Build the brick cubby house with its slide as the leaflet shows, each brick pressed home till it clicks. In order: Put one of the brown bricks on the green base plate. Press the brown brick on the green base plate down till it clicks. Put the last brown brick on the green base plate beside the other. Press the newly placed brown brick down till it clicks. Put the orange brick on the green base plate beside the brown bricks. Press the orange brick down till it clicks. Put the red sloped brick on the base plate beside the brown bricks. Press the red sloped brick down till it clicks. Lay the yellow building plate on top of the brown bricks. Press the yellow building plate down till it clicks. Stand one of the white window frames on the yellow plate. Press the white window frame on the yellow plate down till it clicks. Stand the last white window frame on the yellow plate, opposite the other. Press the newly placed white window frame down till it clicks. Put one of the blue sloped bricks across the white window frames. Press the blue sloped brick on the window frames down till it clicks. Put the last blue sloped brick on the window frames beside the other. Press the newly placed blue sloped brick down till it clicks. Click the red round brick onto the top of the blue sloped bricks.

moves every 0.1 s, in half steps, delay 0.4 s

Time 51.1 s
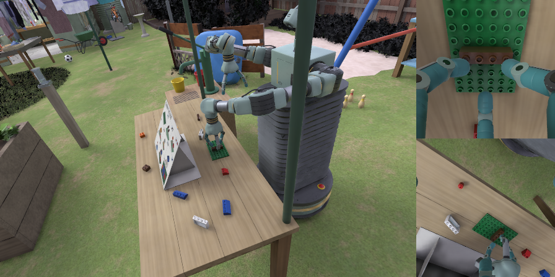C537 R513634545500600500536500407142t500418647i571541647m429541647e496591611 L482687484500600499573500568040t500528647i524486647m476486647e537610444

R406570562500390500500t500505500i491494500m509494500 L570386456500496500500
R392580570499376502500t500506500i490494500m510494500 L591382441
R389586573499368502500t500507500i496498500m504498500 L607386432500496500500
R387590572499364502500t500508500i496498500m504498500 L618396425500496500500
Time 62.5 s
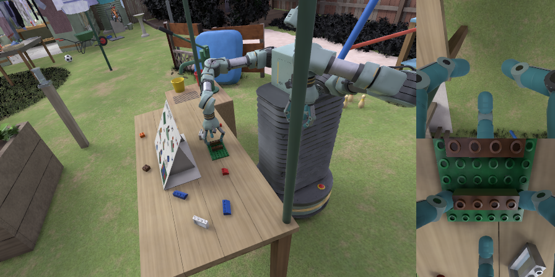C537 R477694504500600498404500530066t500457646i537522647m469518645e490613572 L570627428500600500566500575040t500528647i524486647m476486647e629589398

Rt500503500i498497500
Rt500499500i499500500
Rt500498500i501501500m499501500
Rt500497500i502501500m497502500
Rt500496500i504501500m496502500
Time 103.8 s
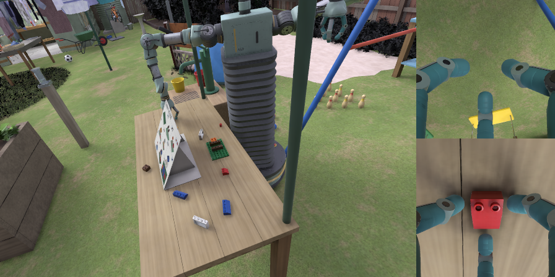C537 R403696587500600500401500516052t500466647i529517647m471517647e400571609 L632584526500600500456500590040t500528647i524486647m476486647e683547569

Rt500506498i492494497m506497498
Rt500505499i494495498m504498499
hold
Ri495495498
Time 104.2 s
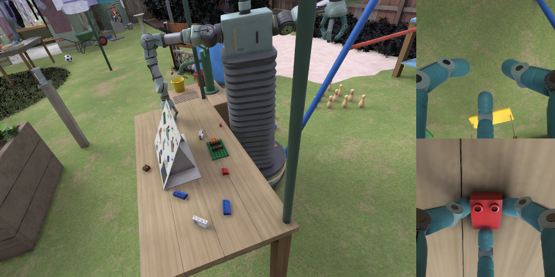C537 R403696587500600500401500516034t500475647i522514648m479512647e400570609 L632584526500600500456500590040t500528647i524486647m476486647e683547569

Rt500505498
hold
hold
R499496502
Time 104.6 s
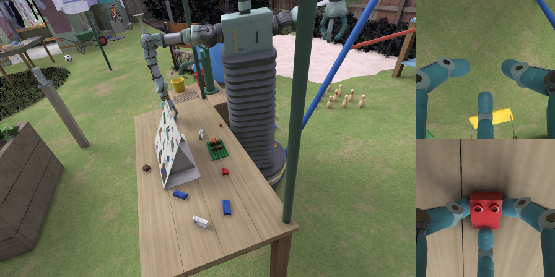C537 R403696587500600500401500516034t500475647i522513647m479512646e400570609 L632584526500600500456500590040t500528647i524486647m476486647e683547569

R501494503
R502488501
R507480497
R521466487
R537454474
R564442452
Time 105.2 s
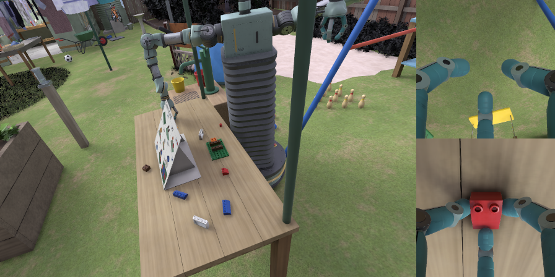C537 R403696587500600500401500516034t500475647i522513647m479512647e400570609 L632584526500600500456500590040t500528647i524486647m476486647e683547569

R588436431e503492514
R605438412
R613442400
R617450391
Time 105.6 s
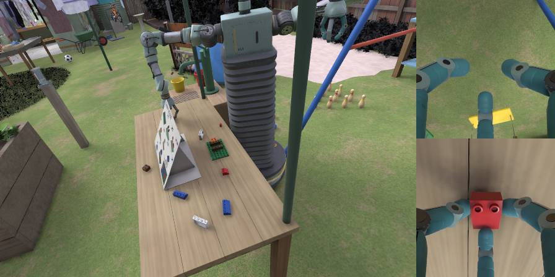C537 R405691585500600500401500516034t500475647i522513647m479512647e400568611 L632584526500600500456500590040t500528647i524486647m476486647e683547569

R618456387i495494497m503498499
R616464383
R612468380500502500500
R610474377500508500500
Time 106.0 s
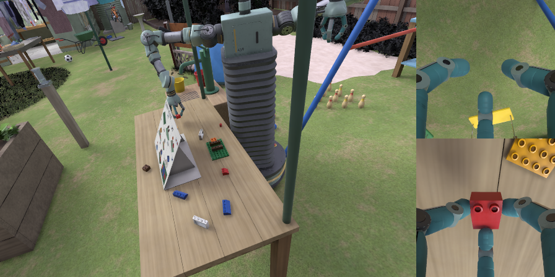C537 R421683572500600500401500516034t500475647i522513647m479512647e401568611 L632584526500600500456500590040t500528647i524486647m476486647e683547569

R607476374500518500500
R601480375498548499500
R594484383498580499500e533562365
R582488394498606499500
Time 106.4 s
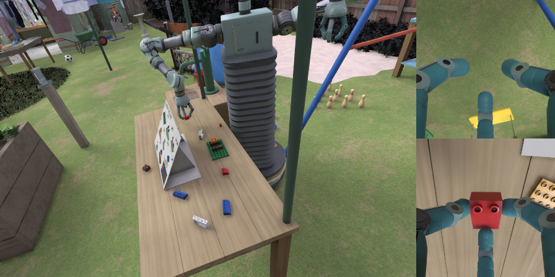C537 R438677554500600500401500516034t500475647i522513647m479512647e399577599 L632584526500600500456500590040t500528647i524486647m476486647e683547569

R570492407500622500500
R558494418500628500500t500506498i494494498m504498499
R550496425500630500500i494493498m504497499
R547498430499632502500
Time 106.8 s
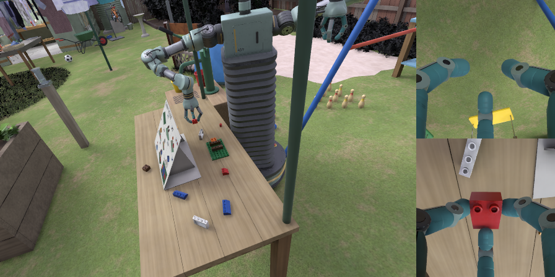C537 R454675533500600500411500547034t500475647i522513647m479512647e403590575 L632584526500600500456500590040t500528647i524486647m476486647e683547570

R543498433499632502500i494493497
R541500436499632502500
R538502436498632499500
R538502436498632499500
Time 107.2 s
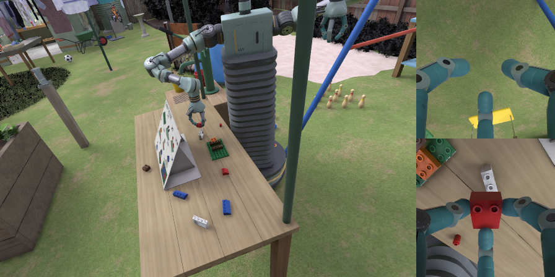C537 R463674521500600500459500591033t500475647i522513647m479512647e409597563 L632584526500600500456500590040t500528647i524486647m476486647e683547570

R538504436498632499500
R537504435500632500500
R538506434500632500500
R535510430500632500500
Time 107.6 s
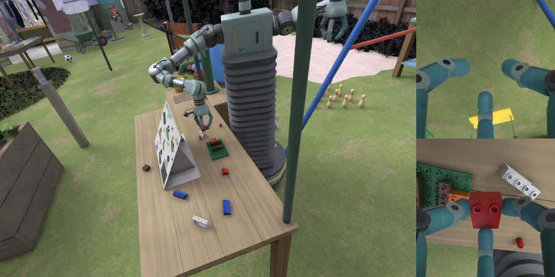C537 R468675512500600500517500598033t500475647i522512647m479512647e413602556 L632584526500600500456500590040t500528647i524486647m476486647e683547570

R539514425500632500500e563540446
R539520418499630502500e568530439
R542528410499626502500e571514430
R539538410499608502500e572510433
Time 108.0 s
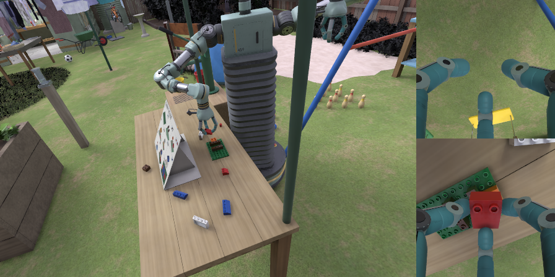C537 R473676502500600500576500565033t500475647i522512647m479512647e420609550 L632584526500600500456500590040t500528647i524486647m476486647e683547570

R533550419498586499500e569512441
R523550441498558499500e555512458
R513542463498534499500e540512474
R504526483e522506486
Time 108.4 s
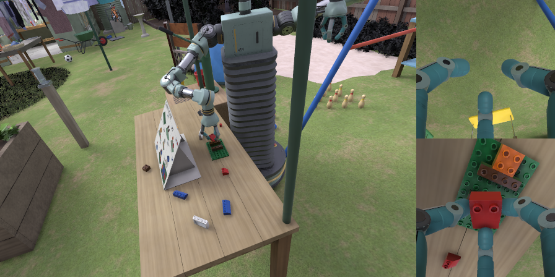C537 R479679489500600500600500504033t500475647i522512647m479512647e430615541 L632584526500600500456500590040t500528647i524486647m476486647e683547570

Rt500505499i495495498m502498499
hold
R499500502t500505498
hold
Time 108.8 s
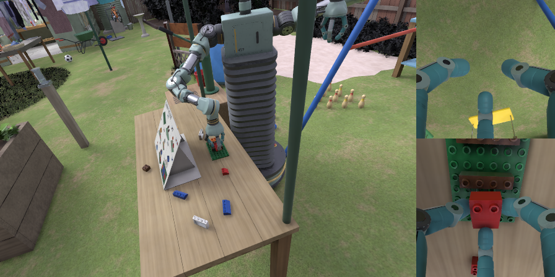C537 R483686480500600500596500473033t500475647i522512647m479512647e438616534 L633584526500600500456500590040t500528647i524486647m476486647e683547570

hold
hold
hold
R496496502
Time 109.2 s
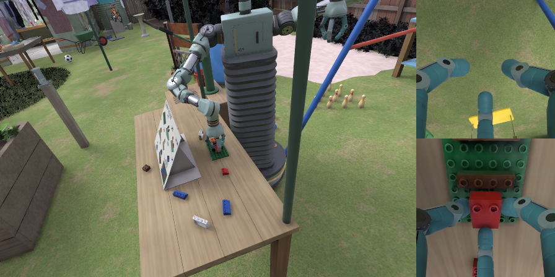C537 R483688479500600500596500471033t500475647i522513647m479512647e439616534 L633584526500600500456500590040t500528647i524486647m476486647e683547570

hold
hold
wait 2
R500502500497500501500
R502506501494502498500
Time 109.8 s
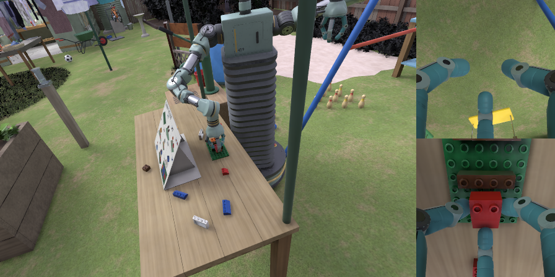C537 R483688479500600500596500471033t500475647i522513647m479512647e439616534 L633584526500600500456500590040t500528647i524486647m476486647e683547570

R502514501
R502518501494502498500
R500518500
R499518502
R498514503
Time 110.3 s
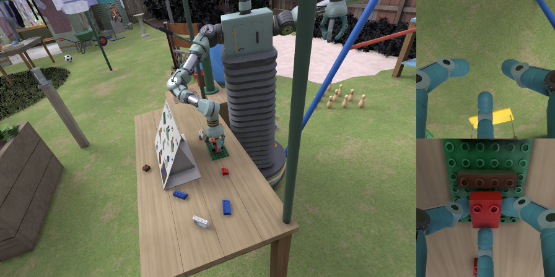C537 R483688479500600499596499471033t500475647i522513647m479512647e439617534 L633584526500600500456500590040t500528647i524486647m476486647e683547570

R498512503
R498508503
R499506504
R499504504
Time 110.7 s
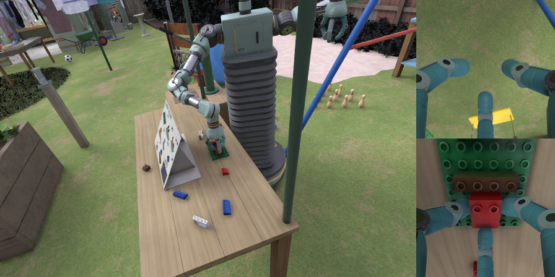C537 R483691479501600497596498470033t500475647i522513647m479512647e439619535 L633584526500600500456500590040t500528647i524486647m476486647e683547570

R499504504
R499502502
hold
hold
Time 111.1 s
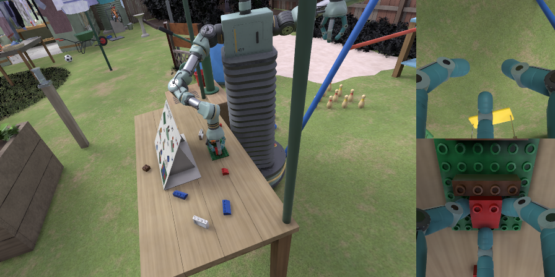C537 R483693479501600496596498470033t500475647i522513647m479512647e440620536 L633584526500600500456500590040t500528647i524486647m476486647e683547570

hold
Rt500503499i497497499m501500499
R499498502t500500501i499500500m500500501
Rt500498500i501501500m499501500
Rt500497500i503501500m497502500
Rt500496500i504502500m496502500
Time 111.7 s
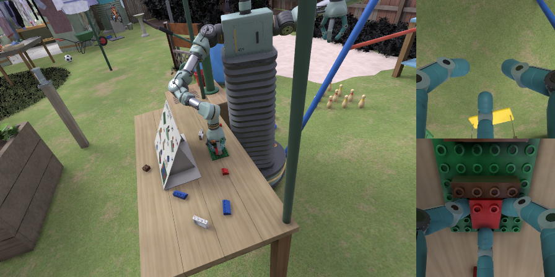C537 R483694479501600496596498470033t500475647i522513647m479511647e440620536 L633584526500600500456500590040t500528647i524486647m476486647e683547570

Rt500496500i505502500m494503500
Ri503501500m496502500
Rt500499499i501500499
Ri500500499
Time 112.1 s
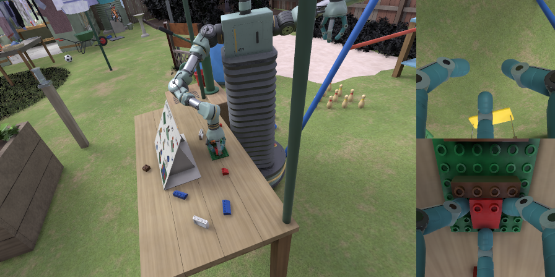C537 R483694479501600497596498470038t500472647i524514647m478513647e440620536 L633584526500600500456500590040t500528647i524486647m476486647e683547570

hold
R499494502
R499486502502500501500
R500478500504500501500
R500472500506500502500
R501470498
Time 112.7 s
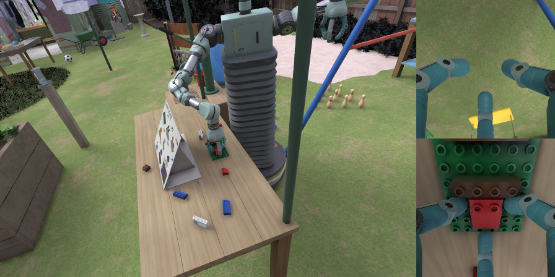C537 R483694479501600497596498470046t500469646i527515647m473515647e440620536 L633584526500600500456500590040t500528647i524486647m476486647e683547570

R500474500504500501500
R500480500
hold
hold
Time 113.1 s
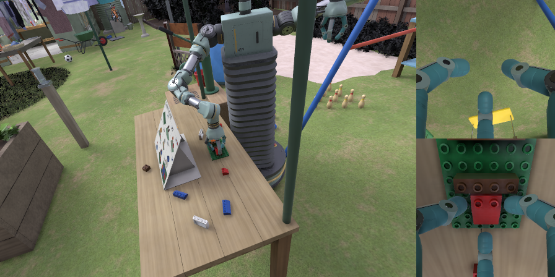C537 R483691479500600498596499471046t500469646i527515647m473515647e440619535 L633584526500600500456500590040t500528647i524486647m476486647e683547570

hold
hold
Rt500504500i496498500m505498500
Rt500512500i490494500m512494500
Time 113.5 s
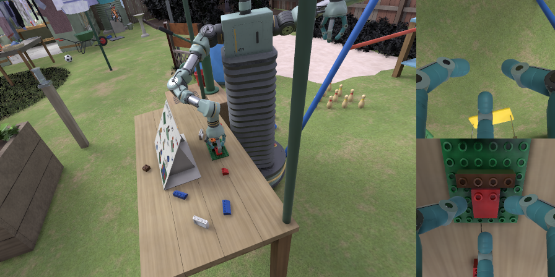C537 R483688479500600500596500470046t500469646i527515647m473515647e440617533 L633584526500600500456500590040t500528647i524486647m476486647e683547570

R500498500i490494500
Rt500512500i489494500m510494499
R499498497t500505500i495497500
Rm502499500
Rt500501499i498499499m502499499
R500498500t500501500i499500500m501500500
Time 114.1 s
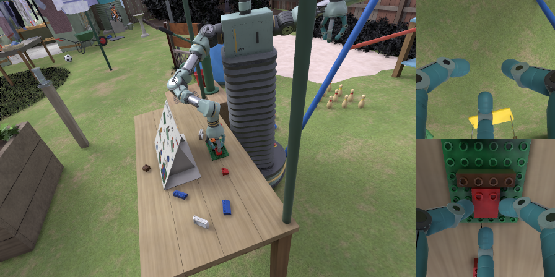C537 R483688479500600500596500470027t500479647i519511647m482511647e440617533 L633584526500600500456500590040t500528647i524486647m476486647e683547570

Rt500501500i498499499m501499499
hold
R499502502m501499500
R499508502
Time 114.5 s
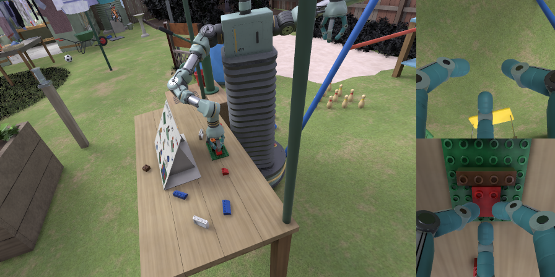C537 R483688478500600500596500470015t500485646i514508646m487508646e440617533 L633584526500600500456500590040t500528647i524486647m476486647e683547570

R499514502
R499518502
R499518502
R499518502
R501520503
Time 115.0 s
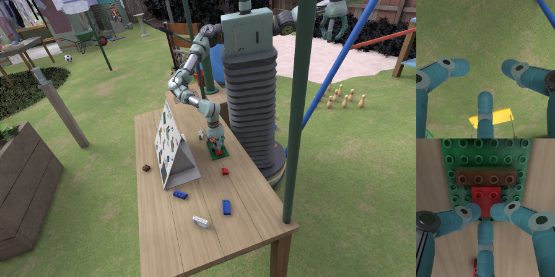C537 R483689478500600500596500471013t500485646i513507646m488507646e441617533 L633584526500600500456500590040t500528647i524486647m476486647e683547570

R499524504
R501526506t500499501
R500528507
R499528509
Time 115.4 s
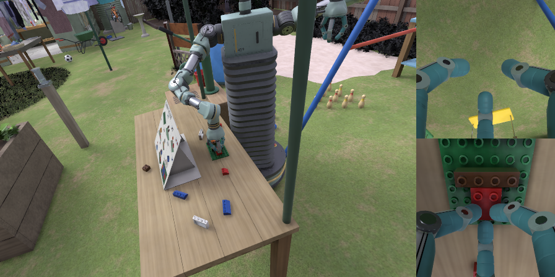C537 R483691478500600500596500470011t500487646i512507645m488507646e441618533 L633584526500600500456500590040t500528647i524486647m476486647e683547570

hold
hold
hold
R499516509
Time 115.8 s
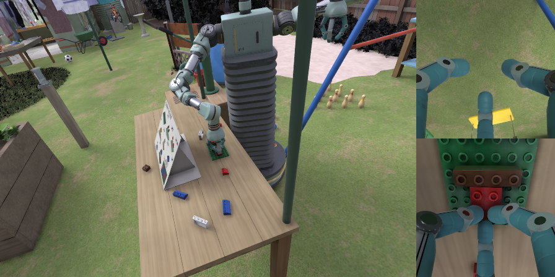C537 R483692477500600499596500471007t500490644i509506644m488507646e442619533 L633584526500600500456500590040t500528647i524486647m476486647e683547570

R499512509
R498508506
R499504504
R498500503
R498496503
R498492503
R498488503m501500500
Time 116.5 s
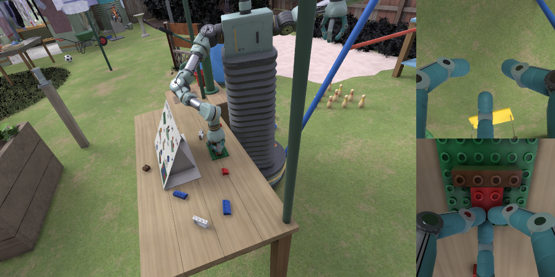C537 R484693477500600500596500471006t500491643i509506644m488507646e443619533 L633584526500600500456500590040t500528647i524486647m476486647e683547570

R498482503
R498480503i501500501m499501500
R499482502
hold
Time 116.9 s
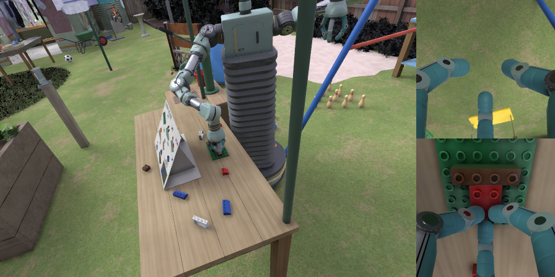C537 R484692477500600500596500471009t500489645i511507645m488507646e443619533 L633584526500600500456500590040t500528647i524486647m476486647e683547570

hold
hold
hold
Rt500496502i503502502m497501502
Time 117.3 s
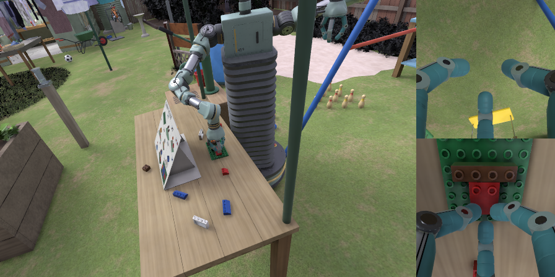C537 R484690477500600500596500471012t500486646i513507646m488507646e442618533 L633584526500600500456500590040t500528647i524486647m476486647e683547570

Rt500482506i515509506m484509506
Rt500461507i535520506m470517507
Rt500450501i541524502m453527500
Rt500457496i541524495
Rt500473494
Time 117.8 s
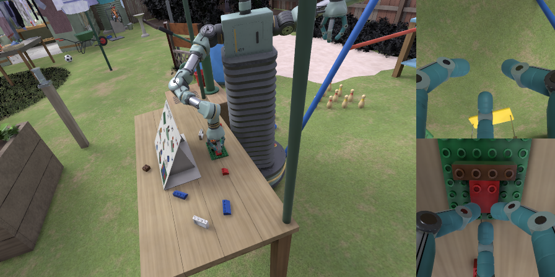C537 R484690477500600500596500470017t500483648i514508648m486508647e442617532 L633584526500600500456500590040t500528647i524486647m476486647e683547570

Rt500485495i515509495m485509495
Rt500493498i508504497m490506497
Rt500496499
Ri502501499
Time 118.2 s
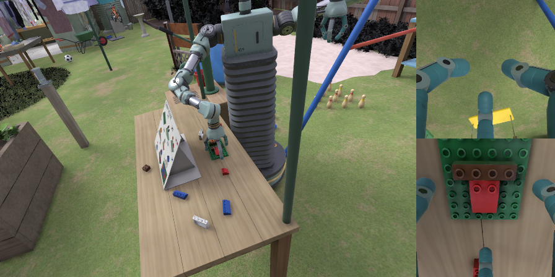C537 R484690477500600500596500470123t500429650i560535651m441534651e442617532 L633584526500600500456500590040t500528647i524486647m476486647e683547570

Rt500498499
R497494505t500511500i493496500m507496500
R494488513t500512500i489494500m511494500
R489480531t500511500i490494500
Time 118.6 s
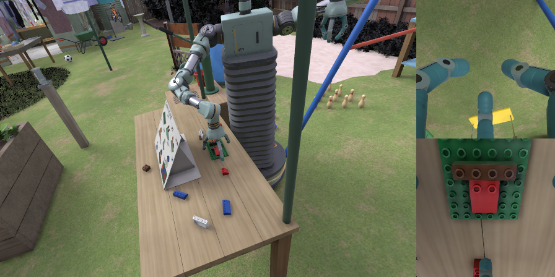C537 R484690477500600500596500470142t500418647i571540647m429541647e442617532 L633584526500600500456500590040t500528647i524486647m476486647e683547570

R481472557t500507499i491495499m508495499
R468466587t500506500i490495500m509495500
R456462615t500505500i490494500m509495500
R445462634t500506500i489494500m510494500
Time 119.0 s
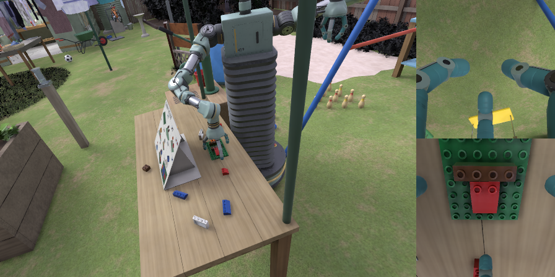C537 R483689478500600500596500470127t500429647i562536647m438536647e441617533 L633584526500600500456500590040t500528647i524486647m476486647e683547570

R437464646t500507500i491495500m509494500
R431466649t500508500i496498500m503498500
R428468649t500508500i498498500m504498500
R424470649502496501500t500505500i499500500m500500499
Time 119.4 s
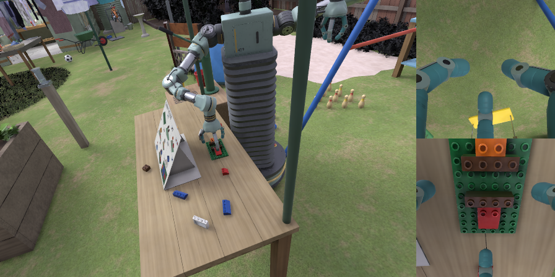C537 R479684490500600500596500470106t500436647i550529647m448530647e432615539 L633584526500600500456500590040t500528647i524486647m476486647e683547570

R419470645502492501500i490494499m510494499
R412472644502478501500t500499500i499500500m502499500
R406474639503456499500t500502500i497498500m504498500
R400478633501428498500t500503499i504502500m497502500
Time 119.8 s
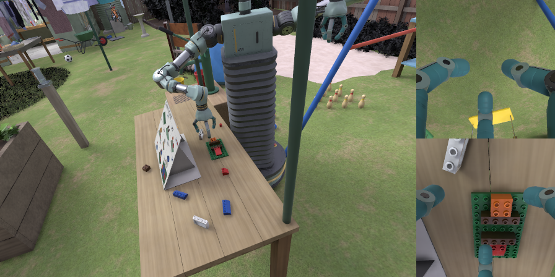C537 R469680512500600499596500470089t500446647i544526647m454526647e417611555 L632584526500600500456500590040t500528647i524486647m476486647e683547570

R393482626501402498500t500503500
R385486613500386500500m498501500
R377490600502376501500
R366500576502376501500
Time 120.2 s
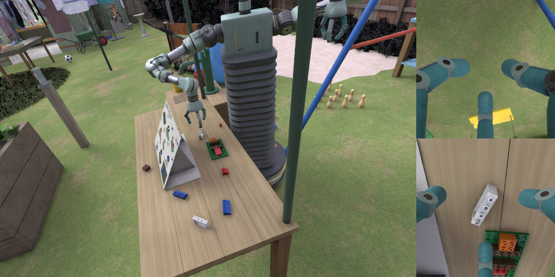C537 R455676533500600500599500483082t500447647i540523646m459524646e405600575 L632584526500600500456500590040t500528647i524486647m476486647e683547570

R356514552502380501500
R362530525500398500500
R381546501500422500500
R414552488500448500500
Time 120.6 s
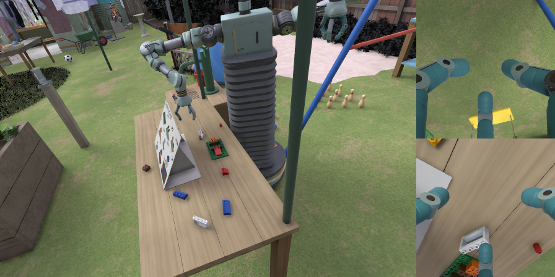C537 R438675550500600500592500539084t500450647i543525646m457525646e399581593 L632584526500600500456500590040t500528647i524486647m476486647e683547570

R447550486500470500500
R474536492
R489520498
hold
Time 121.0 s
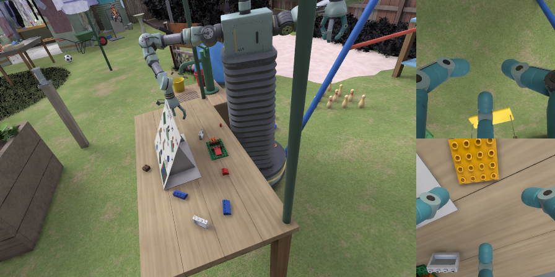C537 R418679554500600500561500579084t500450647i543525646m457525646e399570600 L632584526500600500456500590040t500528647i524486647m476486647e683547570

hold
hold
R502498501
hold
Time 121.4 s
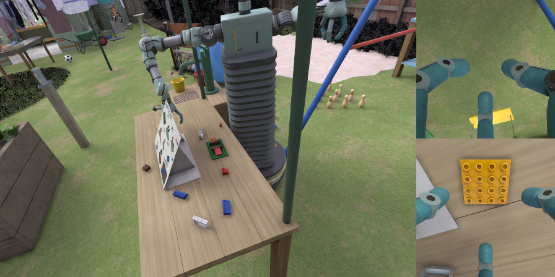C537 R413685552500600501553499585084t500450647i543525646m457525646e399575598 L632584526500600500456500590040t500528647i524486647m476486647e683547570

hold
hold
R503498499
hold
hold
R502496501
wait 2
